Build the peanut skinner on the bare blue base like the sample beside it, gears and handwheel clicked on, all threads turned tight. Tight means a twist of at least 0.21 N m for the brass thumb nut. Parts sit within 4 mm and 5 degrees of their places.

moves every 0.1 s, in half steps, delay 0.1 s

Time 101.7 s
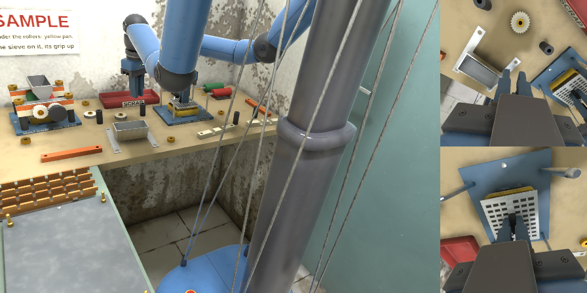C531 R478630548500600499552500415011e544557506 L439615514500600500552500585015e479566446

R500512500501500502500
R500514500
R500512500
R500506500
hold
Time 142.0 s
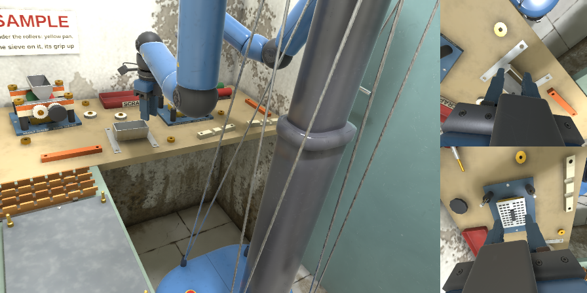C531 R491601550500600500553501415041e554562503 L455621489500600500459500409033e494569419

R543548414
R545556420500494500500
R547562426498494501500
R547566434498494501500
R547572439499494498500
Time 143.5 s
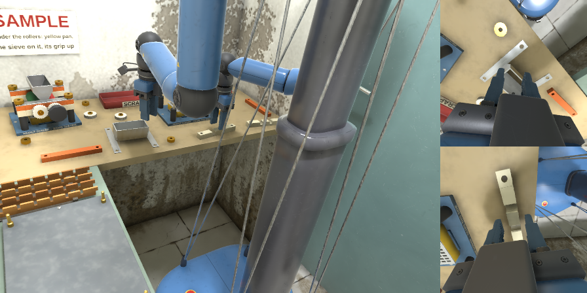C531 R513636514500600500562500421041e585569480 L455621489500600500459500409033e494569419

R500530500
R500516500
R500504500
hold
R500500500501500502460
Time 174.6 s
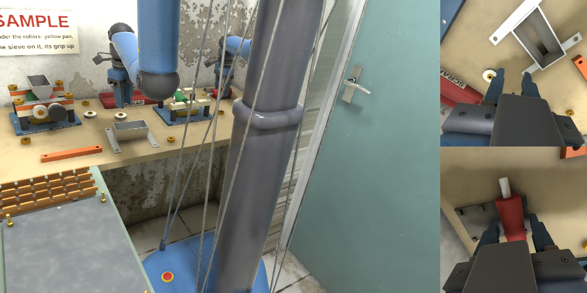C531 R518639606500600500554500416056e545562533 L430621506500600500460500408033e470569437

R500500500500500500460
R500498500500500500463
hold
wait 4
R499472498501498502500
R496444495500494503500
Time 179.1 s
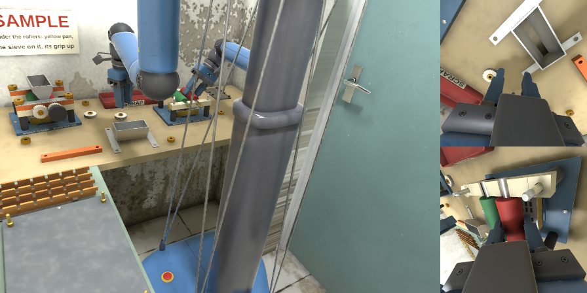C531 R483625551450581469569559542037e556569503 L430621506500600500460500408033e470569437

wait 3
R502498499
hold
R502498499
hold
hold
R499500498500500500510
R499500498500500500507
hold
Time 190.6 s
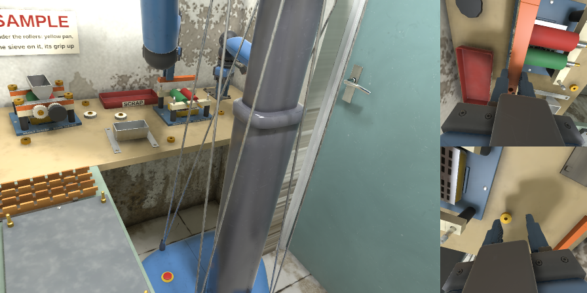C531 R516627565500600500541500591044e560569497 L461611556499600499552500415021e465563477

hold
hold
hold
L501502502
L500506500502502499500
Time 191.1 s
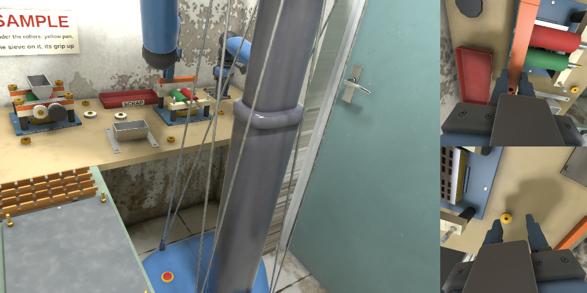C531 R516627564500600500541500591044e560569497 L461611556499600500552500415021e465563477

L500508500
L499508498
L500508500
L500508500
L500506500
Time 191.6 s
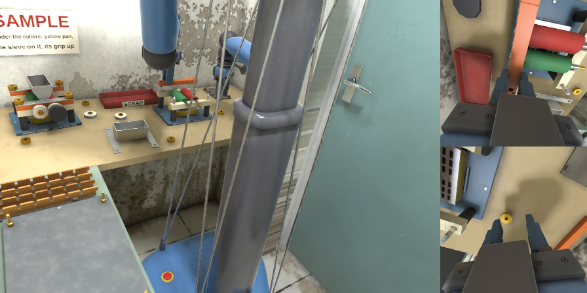C531 R516627564500600500541500591044e560569497 L460614556500600500552500414021e465563476

L500506500
L500508500
L502508499
hold
hold
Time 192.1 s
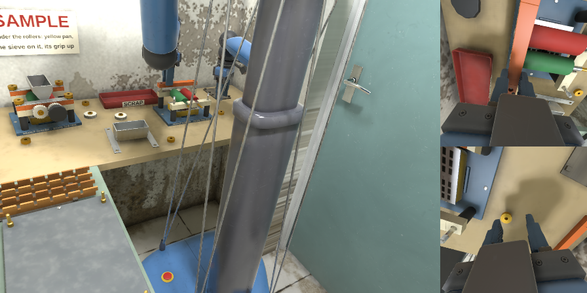C531 R516627564500600500541500591044e560569497 L460616556499600500552501414021e465563476

L496504501
L493504500
L502504499
L509504498
L506504498
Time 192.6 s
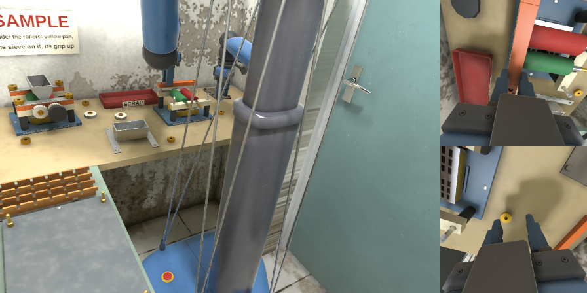C531 R516627564500600500541500591044e560569497 L461616556499600500552500414021e465563476

L498500501
hold
L500498500
hold
hold
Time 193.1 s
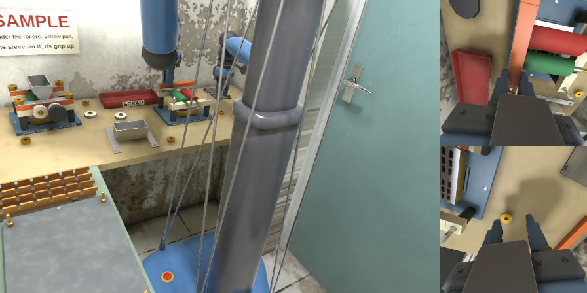C531 R516627564500600500541500591044e560569497 L461617556500600500552500414021e465563476

L498512501
L498524501
L500518500
hold
hold
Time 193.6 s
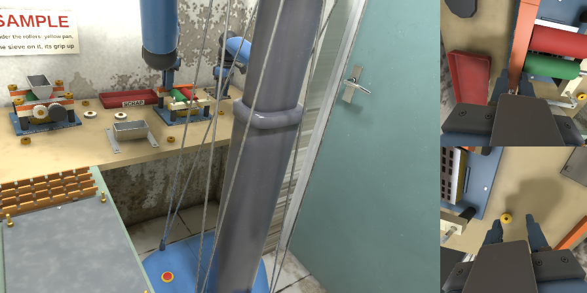C531 R516627564500600500541500591044e560569497 L460620556500600500552500414021e465563476

hold
L500500500500500500510
L500500500500500500508
hold
hold
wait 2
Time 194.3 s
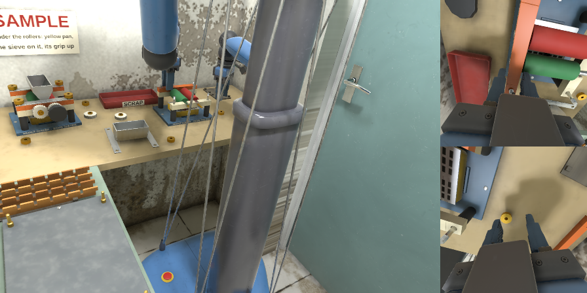C531 R516627564500600500541500591044e560569497 L460620556500600500552500414029e465563476

hold
hold
R523502510500510500496 L498478497500502500500
R549504521500520500500 L497460492500506500500
R569506528500528500500 L491458482500512500500
R583506532500532500500 L484466469500516500500
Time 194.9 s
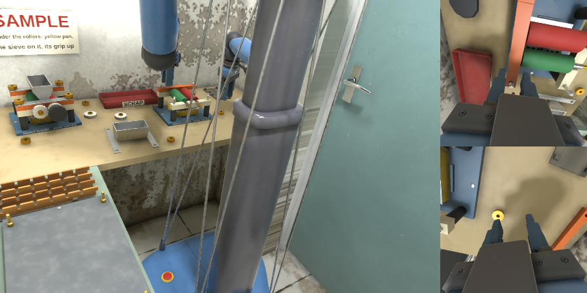C531 R523628568500600500550500586040e560569497 L460615555500600500549500413029e465563475

R590506535502534499500 L474478457500520500500
R588506536500536497500 L469488446500522500500
R586506537500536497500 L467498444499522498500
R586508537502534499500 L470510450499522498500
R580512535500530500500 L477524460498520501500
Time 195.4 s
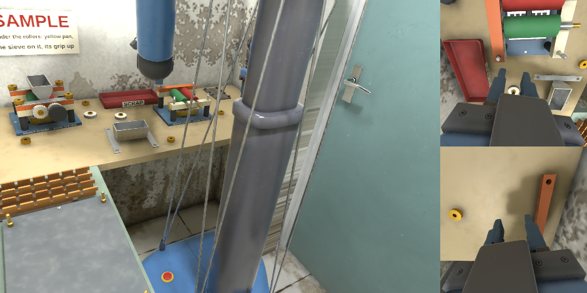C531 R547630577500600500576500565040e559569498 L452611541501600500530500405029e463567465

R567516529499524498500 L483536468498518501500
R542524516500514497500 L490542480500516500500
R518526507502506499500 L494540489500514500500
R504518502 L498524494
L499508498
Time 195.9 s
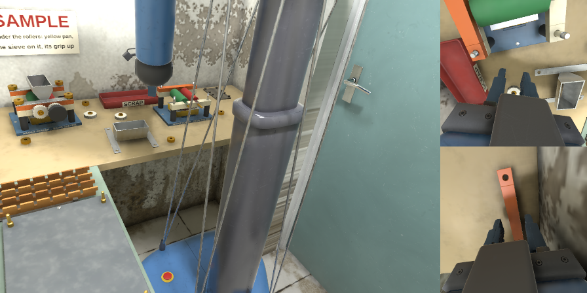C531 R560636583499600500585500552040e558569503 L449621535500600500515500401029e464568457

hold
hold
R500518500
R500534500499500498460
R501522502
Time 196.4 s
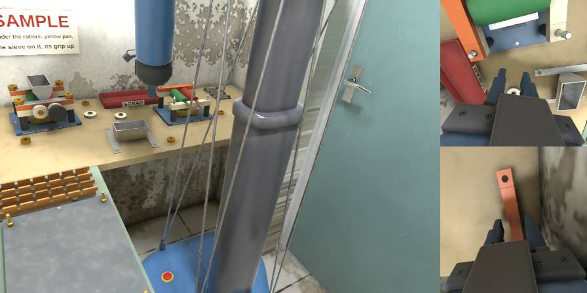C531 R559639583500600500585500553040e558569503 L449621535500600500515500401029e464568457

R500506503
hold
hold
hold
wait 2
R498470497501498502500
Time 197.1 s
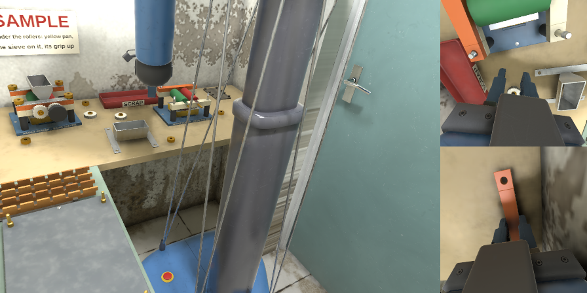C531 R559641583500600500585500553022e558569504 L449621535500600500515500401029e464568457

R491442494501494502500
R474428482500484500500
R456430468499476498500
R438440459500466500500
R424450450498456501500
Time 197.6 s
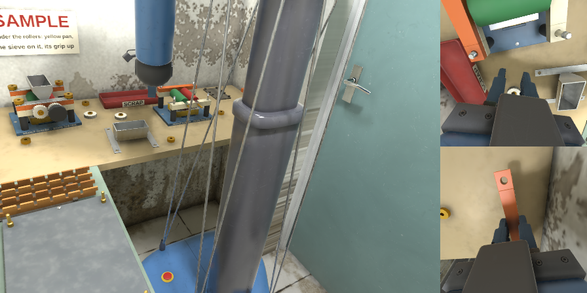C531 R552625578501600500576499564022e558569499 L449621535500600500515500401029e464568457

R416460446498450501500
R413470446500446500500
R412472441500444500500
R412472441498442501500
R411474442498440501500
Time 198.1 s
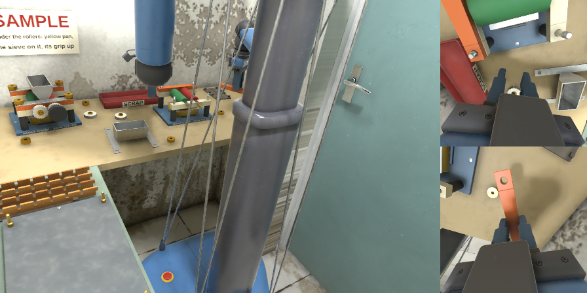C531 R529615563501600501536499593022e562569491 L449621535500600500515500401029e464568457

R411472442498438501500
R411472442498440501500
R410472445498442501500
R409474444498444501500
R411478442500448503500
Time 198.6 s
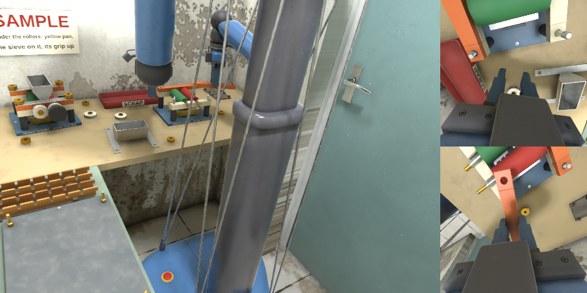C531 R504607547501600500480500598022e563569495 L449621535500600500515500401029e464568457

R419490446500456500500
R430506455499464498500
R454524472498476501500
R479534489498488501500
R495524496
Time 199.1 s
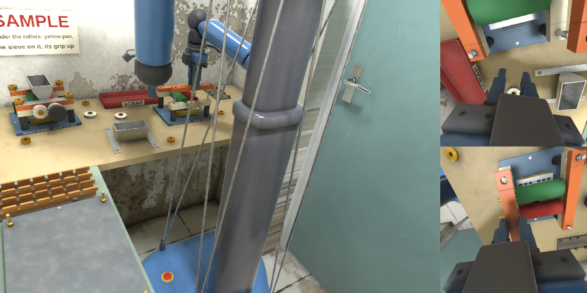C531 R487609535501600500449500586022e556569501 L449621535500600500515500401029e464568457

R499508498
hold
hold
hold
R498502501
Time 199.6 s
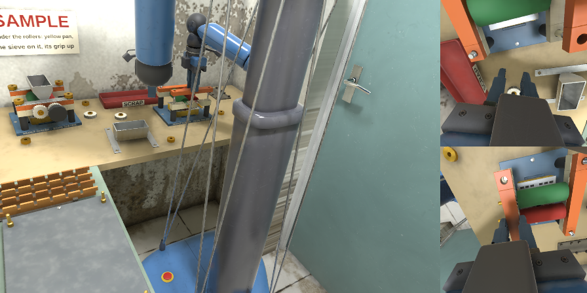C531 R487611535501600500448500585022e556569501 L449621535500600500515500401029e464568457

R498506501
R500508500
R500508500
R500508500
R500508500
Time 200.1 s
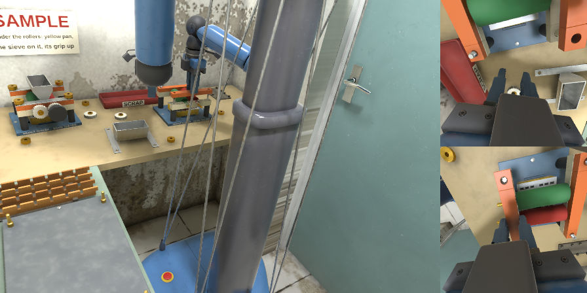C531 R486613535501600500448500585022e556569501 L449621535500600500515500401029e464568457

R502508499
R502508499
R500508500
R500508500
hold
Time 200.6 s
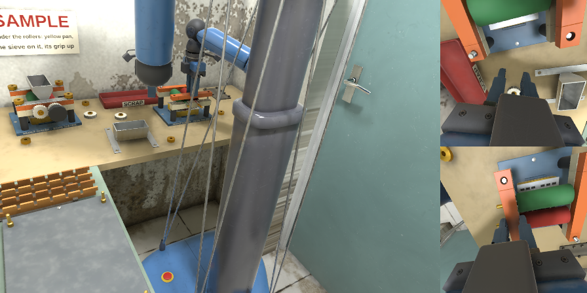C531 R486616535501600500448500585022e557569500 L449621535500600500515500401029e464568457

hold
hold
R500514500
R502526499
R502518499
hold
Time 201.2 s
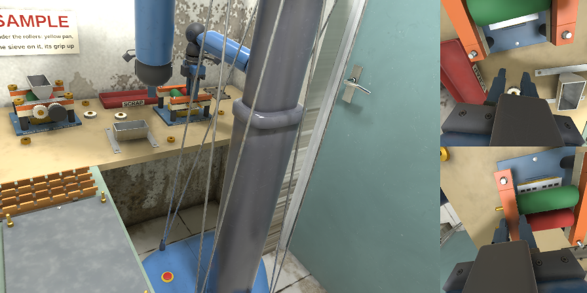C531 R486620535501600500448500585022e557569500 L449621535500600500515500401029e464568457

hold
R499500498500500500510
R499500498500500500508
hold
hold
hold
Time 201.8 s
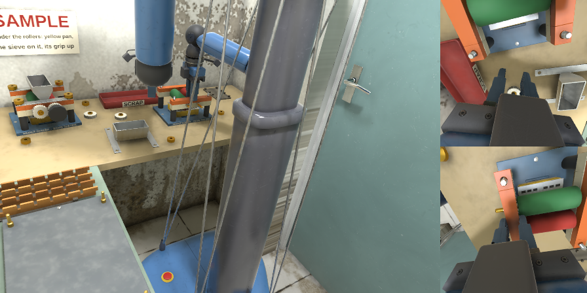C531 R486620535501600500448500585024e557569500 L449621535500600500515500401029e464568457

hold
hold
hold
R502486503 L494500469500496500540
R506474505500498500500 L486502435500492500540
R513476507 L481502409500486500540
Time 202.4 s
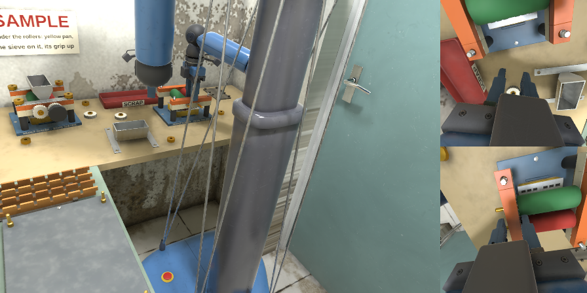C531 R487619535501600500448500585030e557569500 L448621533500600500517500401029e464569454

R521484511 L478502396501482502540
R525488516 L477504391501480502529
R525492516 L477504391500476500500
R517496512500500503500 L478508399498474501500
L480512412498476501500
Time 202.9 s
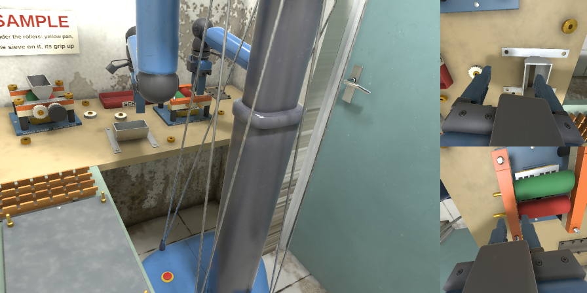C531 R492615539501600500447500585030e559569499 L442622504500600501534501406078e472568430

L489522443500482500500
L495530474
L498522491497498500500
hold
L498500501
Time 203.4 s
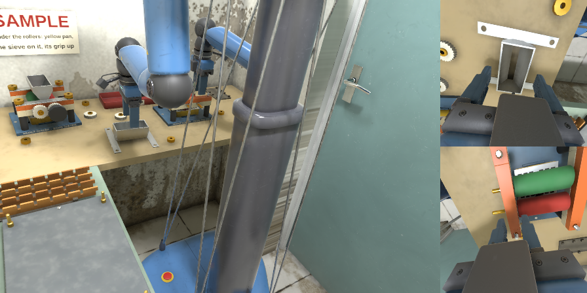C531 R493615539500600500447500585030e560569498 L440627491500600500546500411078e479566421

R500500500
L500502500
L500514500
L500526500
L498530501
